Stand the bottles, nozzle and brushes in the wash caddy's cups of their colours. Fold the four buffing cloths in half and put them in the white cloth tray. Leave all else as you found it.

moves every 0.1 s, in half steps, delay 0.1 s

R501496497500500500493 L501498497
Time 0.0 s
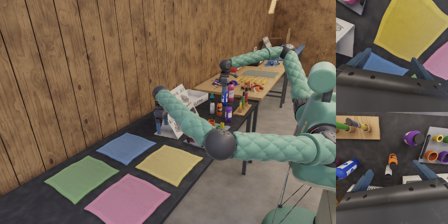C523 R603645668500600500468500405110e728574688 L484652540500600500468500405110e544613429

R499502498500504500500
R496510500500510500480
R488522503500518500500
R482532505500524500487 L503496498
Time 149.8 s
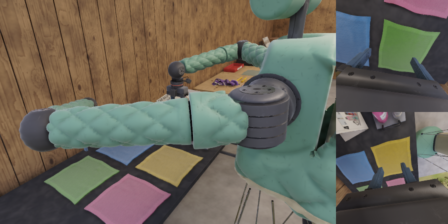C523 R507619534500600500579500439048e614553599 L397652504500600500440500420110e415565381

R500512497 L518502497500510500500
R501520498 L531504497500518500500
R501526498500498500503 L541506494500522500460
R498534499 L552510493500528500460
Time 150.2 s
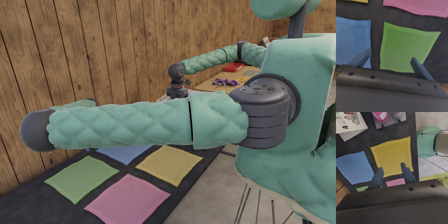C523 R507622534500600500579500439048e614554599 L400653504500600500434500424110e415565381

R498544499 L562514493500534500460e502512510
R500546497 L566514494500536500460e502508510
R500546497 L566514494500536500464e503512513
R500546497 L565514493500536500500e503516513
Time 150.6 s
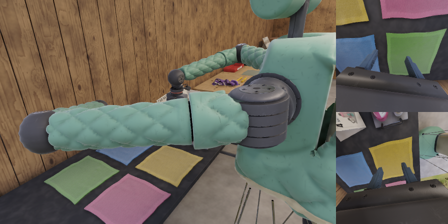C523 R506631535501600500580499440051e613558599 L412656503500600500419500441068e415566380

R498544499502500501500 L565514493501536498500e502510517
R498546499 L567514493501536498500e502510517
R498544499 L565512493500536500500
R497542497e480520496 L565512493500536500500
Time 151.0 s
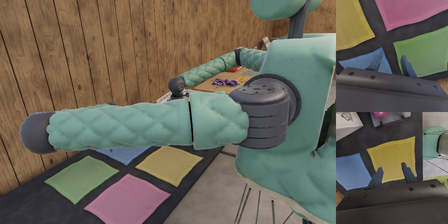C523 R506641535500600500580500440051e612563599 L426659502500600500407500464050e415567380

R498546499e484522497 L565514493500536500500
R500546497e483522496 L565514493500536500500
R498546499500498500500 L567514493500536500500
R498544499 L565514493500534500500
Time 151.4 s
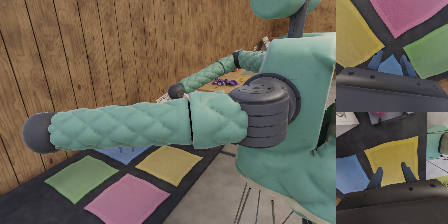C523 R506651535500600500580500440051e610567599 L439663501499600500400499490050e416568382

R498546499 L566516494498536499500
R500544497 L565514493498536499500
R500546497 L567514493501536498500
R497546497 L567514493501536498500
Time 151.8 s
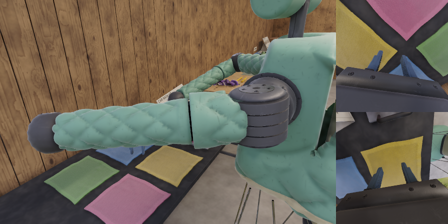C523 R505661535500600500581500441051e609572598 L452666500500600499401500515050e416570386

R498544496 L565514493500536500500e506510533
R500544497e483522496 L565516493500536500500e508510535
R500546500502500501500e484520495 L561520495500536500500e506516533
R500546500 L556530494500534500500e509524533
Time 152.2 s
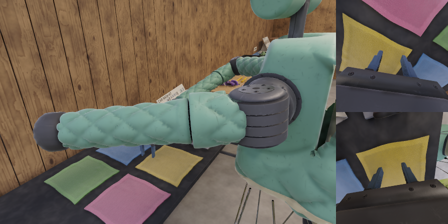C523 R505671535500600500581500441051e607577597 L466670499500600500409500541050e417572391

R500546497 L549540493500532500500e510530532
R500544497 L536552493501520498500e510534523
R500544497 L525556494
R501538496 L511552496500500500500
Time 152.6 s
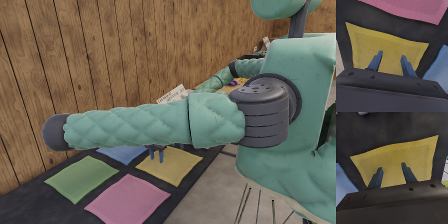C523 R505682536500600500581500441051e605581596 L476678499500600500419500559050e419576396

R500532497 L505546497
R501524498 L501534498
R501514498 L501522498
R500504497 L501510498
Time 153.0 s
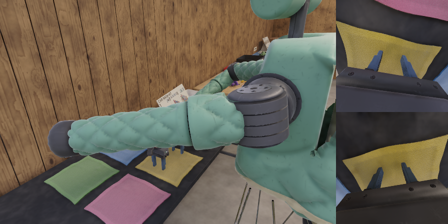C523 R505689535500600500581500441051e604585595 L477688498500600500419500559050e420583398

hold
hold
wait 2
L500496497
L499494494
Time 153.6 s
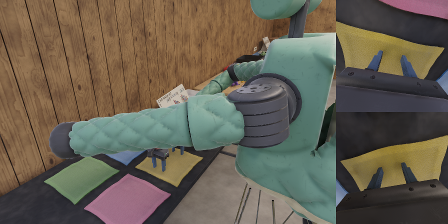C523 R504690535500600500581500441051e604586595 L478690498500600500419500559050e421584398

hold
hold
hold
R503504497 L501504498
R503508497 L503510497
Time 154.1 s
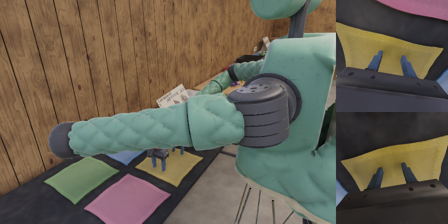C523 R504690535500600500581500441051e604586595 L477690498500600500419500559050e421583398

R503512497 L503514497
R503510497 L501512498
R503506497 L501508498
hold
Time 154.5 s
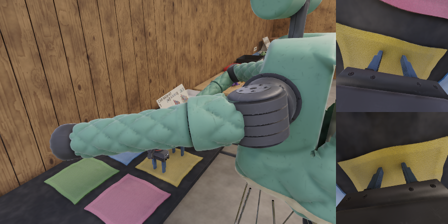C523 R505693535500600500581500441051e604587595 L478693498500600500419500559050e421585398

hold
hold
R500498497 L500498497
R500502497 L500500497
L500502497
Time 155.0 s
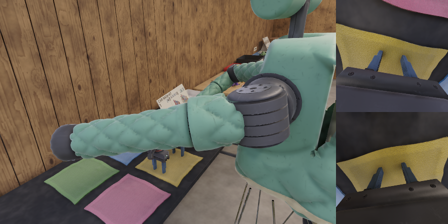C523 R505693535500600500581500441051e604587595 L478693498500600500419500559050e421586398

R500504497500500500497 L500504497
R500504497500500500509 L500504497
L500504497
hold
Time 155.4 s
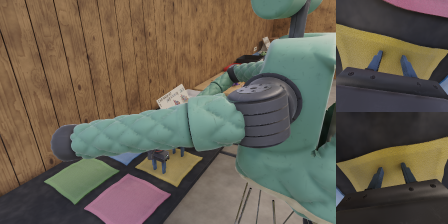C523 R505694535500600500581500441050e604587595 L478694498500600500419500559050e421586398

hold
R503502497500500500495 L500504497500500500494
hold
hold
R500502497 L501502496
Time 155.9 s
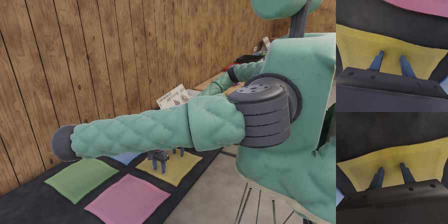C523 R505694535500600500581500441045e604588595 L478694498500600500419500559045e421586398

R500502497500500500496 L501502496500500500496
hold
hold
hold
R501500498500498500495 L501502496500500500495
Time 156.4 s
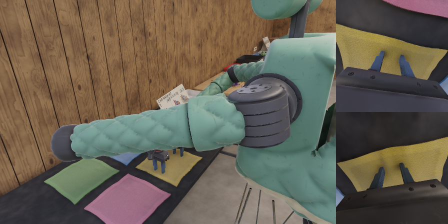C523 R505694535500600500581500441042e604588595 L478694498500600500419500559042e421586398

hold
R503502497 L501504498
hold
R503502497502500501496 L501502496500500500495
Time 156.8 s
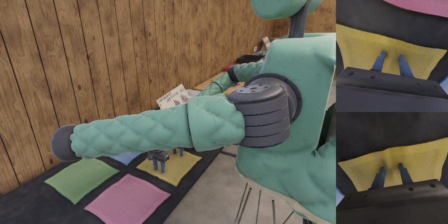C523 R505694535500600500581500441037e604588595 L478694498500600500419500559037e421586398

hold
R500498497 L500498497
hold
R501498498
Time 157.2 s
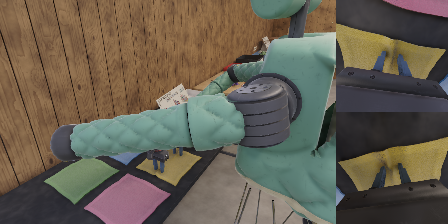C523 R505693535499600500581501441034e604588595 L478693498500600500419500559032e421586398

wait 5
R500502497 L501502498
hold
R501502498500500500490 L501502498500500500492
R501502498500500500490
R501502498500500500490
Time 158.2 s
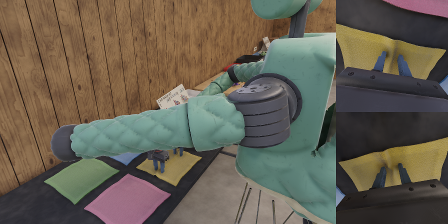C523 R505694535499600500581501441034e604588595 L478694498500600500419500559027e421586398

hold
R500502497500500500494 L500504497500500500493
hold
L501502496
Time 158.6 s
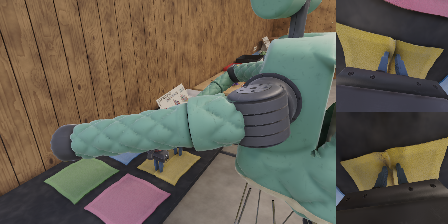C523 R505694535499600500581501441025e604588595 L478694498500600500419500559019e421586398

hold
R501502498500500500492 L500502497500500500492
hold
R501502498500500500494 L500504497500500500494
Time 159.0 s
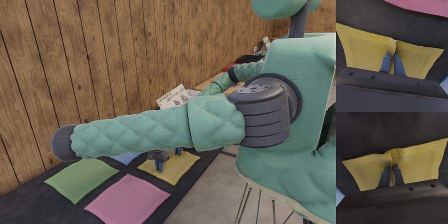C523 R505694535499600500581500441012e604588595 L478694498500600500419500559011e421586398

R501502498501500498494 L500502497500500500494
L500502497
hold
hold
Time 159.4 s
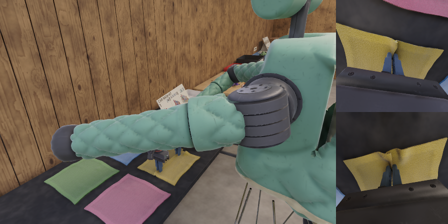C523 R505694535500600500581500441005e604588595 L478694498500600500419500559005e421586398

L500504497502500501490
hold
L500502497
hold
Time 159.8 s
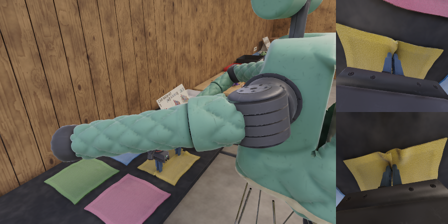C523 R505694535500600500581500441005e604588595 L478694498500600500420500559004e421586398

hold
hold
hold
hold
hold
hold
hold
hold
hold
hold
L500504497
hold
L500502497
hold
hold
hold
hold
hold
hold
hold
hold
hold
L500504497
hold
L500502497
hold
hold
hold
hold
hold
hold
hold
hold
hold
L500504497
hold
L500502497
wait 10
R501496498 L500496497
R501490498 L500490497
R501478498 L500480497
R501468496502500501500 L503468497
